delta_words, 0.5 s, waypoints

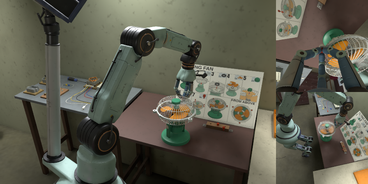R 202 610 1144, -11 99 -6, -46 -10 -88, 5, tips 0 -10 146, 8 5 146, -11 5 146. Base. Camera 797, -2 45 89, 100 5 0

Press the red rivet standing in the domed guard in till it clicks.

R right 1 down 1 tipaway 1 tipleft 2 close 5t500508496i489493493m512494494 B500500500
